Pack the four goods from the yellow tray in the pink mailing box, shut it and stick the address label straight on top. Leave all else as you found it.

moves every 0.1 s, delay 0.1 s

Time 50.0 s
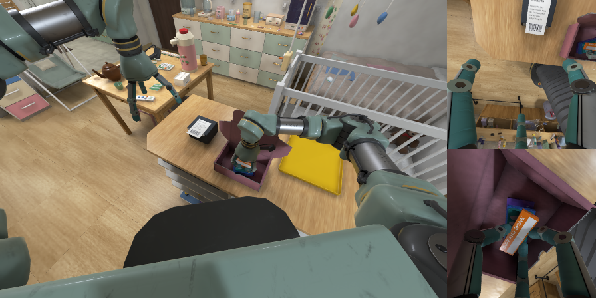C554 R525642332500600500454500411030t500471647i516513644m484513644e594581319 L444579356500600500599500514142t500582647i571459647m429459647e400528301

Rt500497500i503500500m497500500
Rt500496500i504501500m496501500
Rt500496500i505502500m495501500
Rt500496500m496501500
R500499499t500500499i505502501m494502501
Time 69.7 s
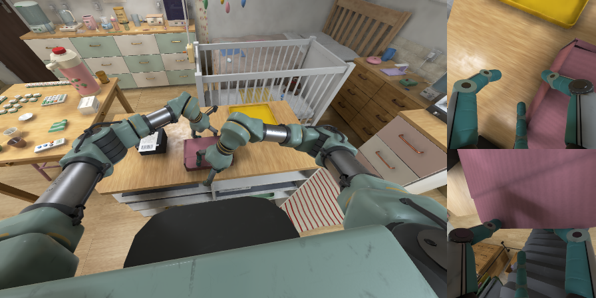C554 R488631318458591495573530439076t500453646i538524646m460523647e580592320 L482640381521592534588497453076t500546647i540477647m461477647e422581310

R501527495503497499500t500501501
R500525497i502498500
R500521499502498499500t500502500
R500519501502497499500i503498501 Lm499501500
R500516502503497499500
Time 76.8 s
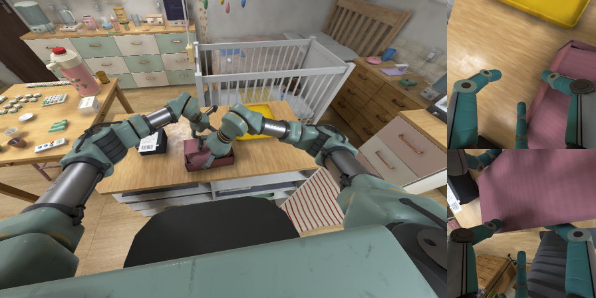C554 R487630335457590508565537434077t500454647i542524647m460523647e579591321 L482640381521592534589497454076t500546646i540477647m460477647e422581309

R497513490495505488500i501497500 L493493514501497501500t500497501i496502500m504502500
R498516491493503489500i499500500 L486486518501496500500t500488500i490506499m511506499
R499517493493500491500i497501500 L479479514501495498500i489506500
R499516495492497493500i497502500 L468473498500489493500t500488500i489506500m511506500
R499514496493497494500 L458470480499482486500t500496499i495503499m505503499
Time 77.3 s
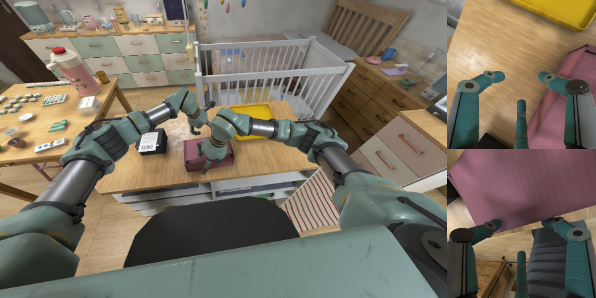C554 R486636332470595503566523429077t500454647i543522647m460523647e573590323 L479637386519592535590497457060t500538647i533481647m468481646e422579310

R499509497495497495500 L451470463498474480500t500486496i483510494m517510494e432513464
R498503497t500505500i496498500m504498500 L448471454498470475500t500497499i496502499m503502499
R499491498t500512500i489494500m510494500 L449476450498467474500t500487496i484509494m515509494
R501482499500499500500t500512500m510494500 L450481449498467473500t500503502i505497503m494497503
R505473504502495503500t500512500i489494500m510494500 L454488448498467473500
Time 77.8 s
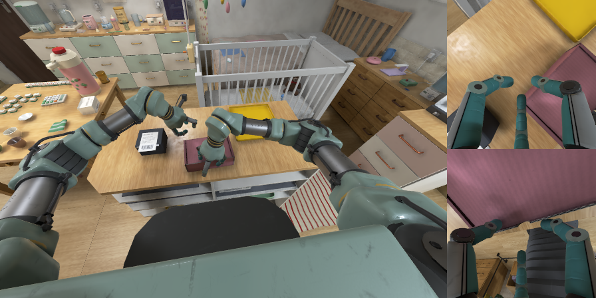C554 R486639331476597496570514430070t500457647i538521647m463521647e570589324 L460625373530586542595471491033t500527645i520488644m480489644e396583296

R510471510504490506500t500503499i495498499m504497499 L456494447498467473500
R518474518507482511500t500507498i491495497m509495497 L457500447497466473500
R524479525510476514500t500502499i498499499m502499499 L457504449497466473500
R529484530512471517500t500505499i495497499m505497499 L457509454497466472500
R531485533513470518500t500500501i501501501m498501501e544502484 L457513461498466472500
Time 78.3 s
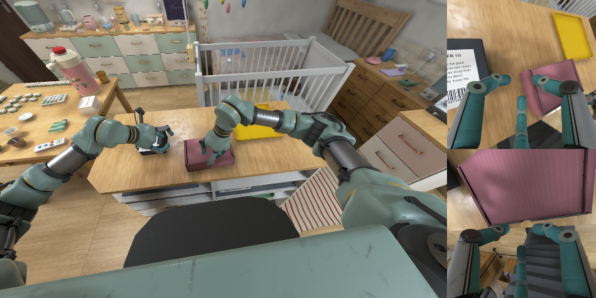C554 R491629336467594497579526444042t500470645i525515645m475514645e579584324 L440623352538573556570437535042t500530646i525485647m475486646e376593265

R533486535513469518500i498499500m501499500 L456520470498466473500
R533486536513469518500i502501501m498501501 L455524479498467474500
R532487536513470517500 L457528489498469475500
R529487534512473516500 L461528496498473478500
R524489527510478513500 L473525502499479483500
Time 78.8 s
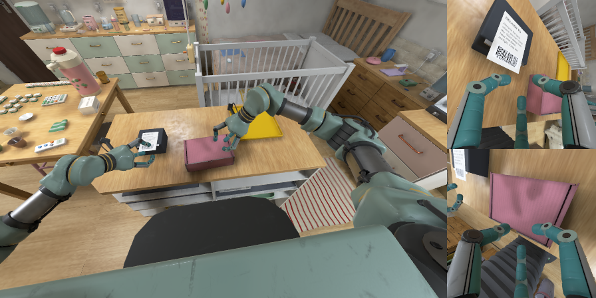C554 R503623351446584494584553489043t500470646i525515646m475515646e595583319 L421631342533561572517421559042t500530646i525485647m475486646e370599236

R518491520507483510500 L484520507499486490500
R511495511505489506500 L494513506500493495500
hold
hold
R501499498500500500500 L501499499
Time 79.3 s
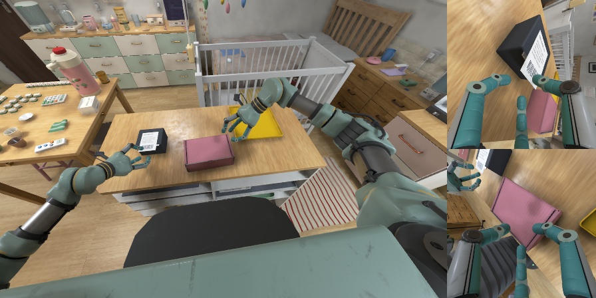C554 R510620359437576488575564514044t500470646i526515646m474515646e598581317 L413639343528557577492421561042t500530646i525485647m475486646e374607231

hold
hold
hold
R501499500
L502498500
hold
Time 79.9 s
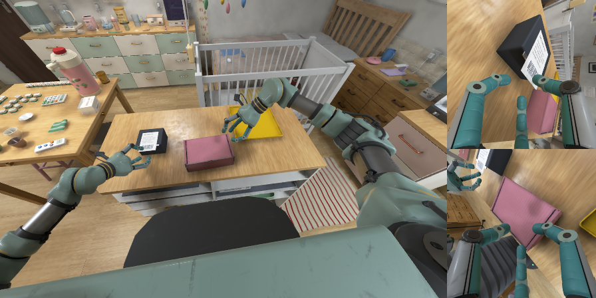C554 R510620359437577488575564514044t500470646i526515646m474515646e598581317 L413639344528557577492421561042t500530646i525485647m475486646e374607231

hold
hold
L502501505
L503502511
L504503516
R501499499 L505501516
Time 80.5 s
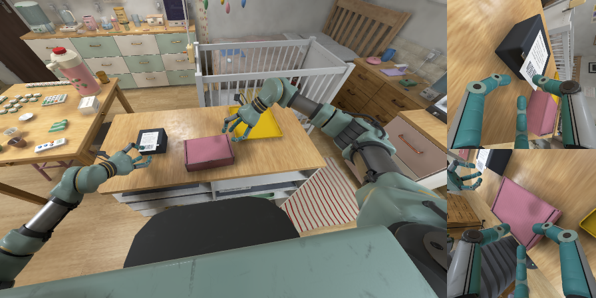C554 R510620360437577488575564514044t500470646i526515646m474515646e598581317 L414640345528557577492421561042t500530646i525485647m475486646e375608233

L505500515
L504498513t500497500i498501500m502501500
L503496509t500497499i495503498m504502499
L502493504t500497500i497502500m502501500
L501489501i497502499m502501500
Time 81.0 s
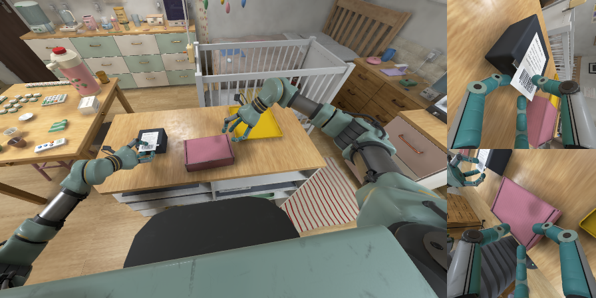C554 R510620359437577488575564514044t500470646i526515646m474515646e598581317 L416640352528557577492421561039t500528646i524486647m476487646e378610239

L500488499t500496499i495503498m505503498
L500488499t500496500i497502500m503502500
L501488499m503501501
L501489500t500497501i499501502m502501502
L501490500t500497501i498501501m503501501
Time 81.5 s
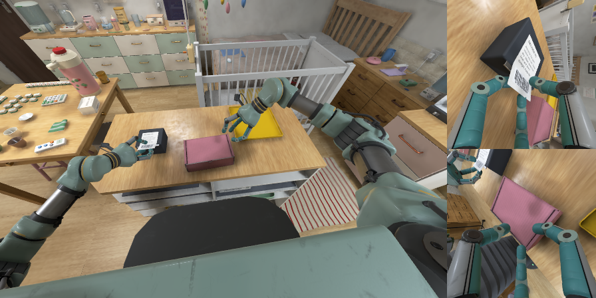C554 R510620359437577488575564514044t500470646i526515646m474515646e598581317 L416636352528557577492421561029t500523646i519489646m480489646e377609240

Lt500498500i497502499m503502499
Lt500498500i499501500m502501500
hold
Lt500497500i498501500m502501500
L500498499t500497499i496502498m504502498
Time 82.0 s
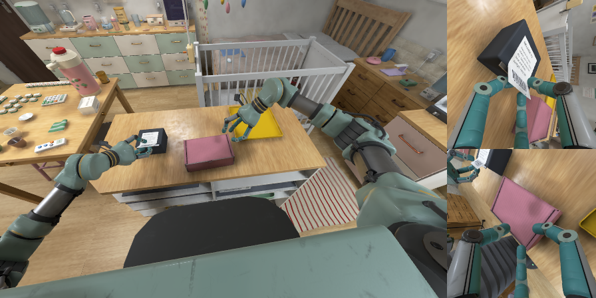C554 R510620359437577488575564514044t500470646i526515646m474515646e598581317 L416634352528557577492421561023t500520646i517490646m483490647e376608240

Lt500498500i498501500m502501500
Lt500498499i497502499m504502499
L501498499t500500501i500500501m500500501
Lt500498499i497502499m503502498
Lt500498501i499501501m501501501
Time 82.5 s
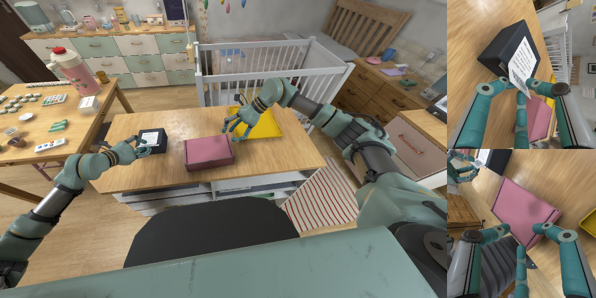C554 R510620359437577488575564514044t500470646i526515646m474515646e598581317 L416634352528557577492421561016t500517646i514492646m487492646e376608240

Lt500498499i498501499m503502499
Lt500496498i495503497m506503497
Lt500499500i499501500m501501500
Lt500497499i496502498m504502498
Lt500495498i493504497m506503497
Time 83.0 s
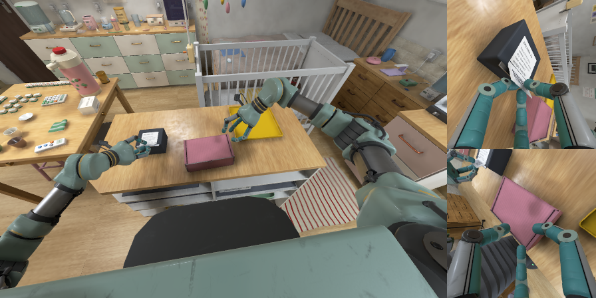C554 R510620359437577488575564514044t500470646i526515646m474515646e598581317 L416634352528557577492421561007t500513645i510494644m491495644e376608240

Lt500501501i501499501m499499501
Li504497503m495497503
Lt500504502i505497503
hold
hold
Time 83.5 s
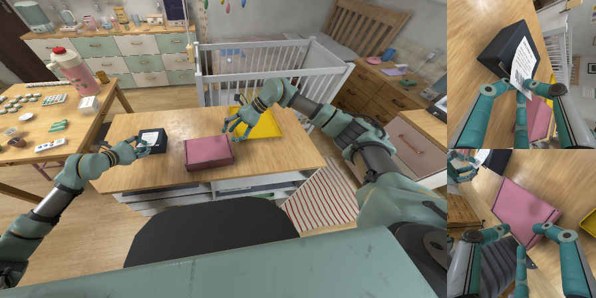C554 R510620359437577488575564514044t500470646i526515646m474515646e598581317 L416634352528557577492421561011t500514646i511493646m489493646e376608240

Lt500499500i499501500m501501500
Lt500498499i497502499m503502499
Lt500499500i499500500m501501500
Lt500499500i499501499m502501499
Lt500496498i495503497m505503497
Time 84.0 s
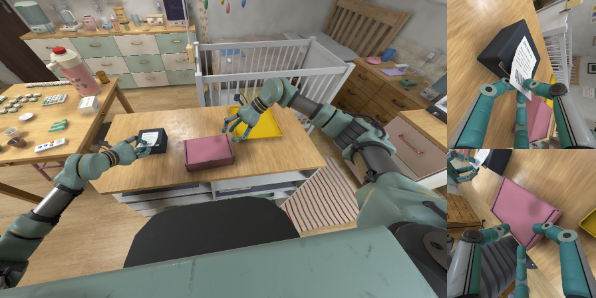C554 R510620359437577488575564514044t500470646i526515646m474515646e598581317 L416634352528557577492421561009t500514646i511494646m489494646e376608240

Lt500499500i501500500m499500500
Lt500498499i497502499m503502499
Lt500496498i495503497m506503497
Li494503497
L501493498
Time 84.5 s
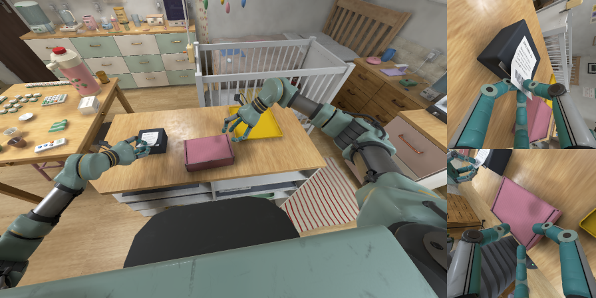C554 R510620359437577488575564514044t500470646i526515646m474515646e598581317 L416634352528557577492421561003t500511645i508496644m492495645e376608240

L501485495
L501476493t500497499
L501473491
L502470490
L503467489
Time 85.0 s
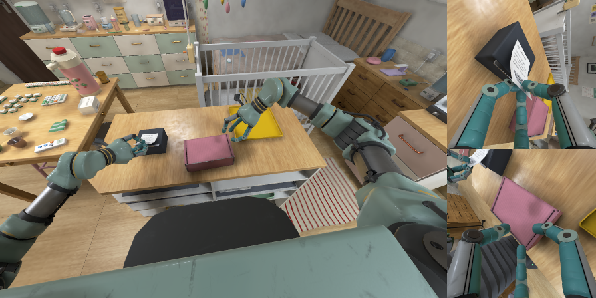C554 R510620359437577488575564514044t500470646i526515646m474515646e598581317 L416627351528557577492421561001t500510645i507496644m494496644e374604240

L511467490501506499500
L523472493503515497500m504503498
L536481497505525496500
L546488502507532494500
L551493506509535494500
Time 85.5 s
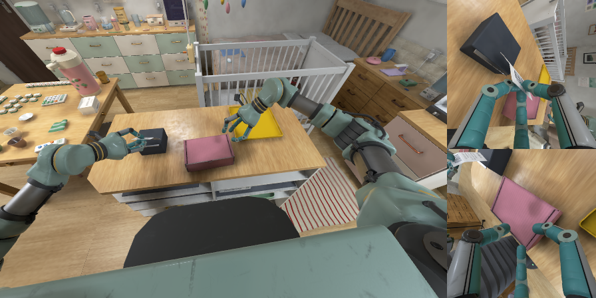C554 R510620359437577488575564514044t500470646i526515646m474515646e598581317 L422616348539554574499420560001t500510645i507496644m494496644e371599241

L554496508510537493500e518513537
L555498509510537493500
L557499509509538493500
L557500509509538493500
L557501508510538493500
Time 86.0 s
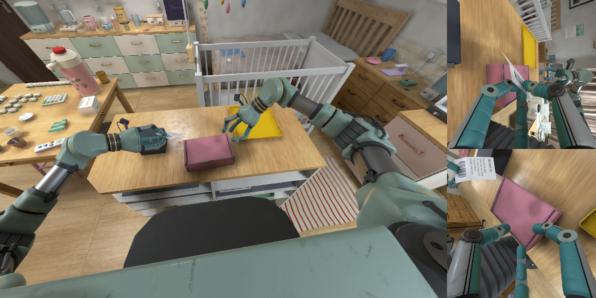C554 R510620359437577488575564514044t500470646i526515646m474515646e598581317 L445615350577541549518412544001t500510645i507496644m494496644e377603256

L555502508510538493500
L553503508510538493500
L550504508510537494500
L547506508509535494500
L537510506508527495500
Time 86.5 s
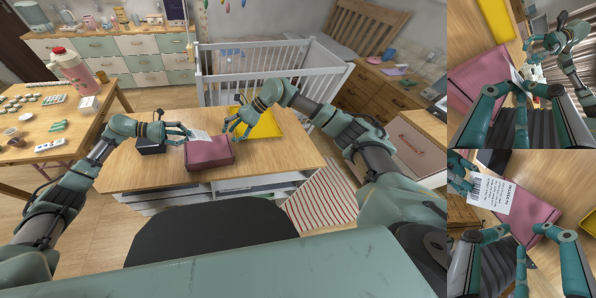C554 R510620359437577488575564514044t500470646i526515646m474515646e598581317 L469616353596528504527406519001t500510645i507496644m494496644e395603281

L525515503505518497500
L512515500503509499500
hold
hold
hold
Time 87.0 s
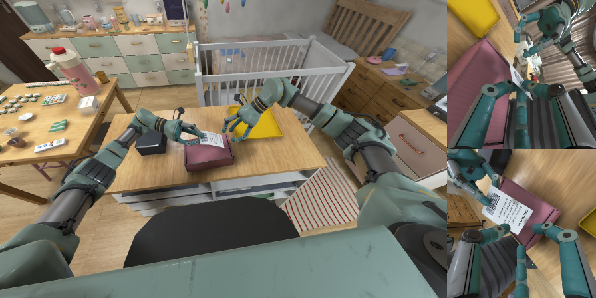C554 R510620359437576488575564514044t500470646i526515646m474515646e598581317 L479622354595524480525403505001t500510645i507496644m494496644e410598296

hold
hold
hold
hold
L500499497
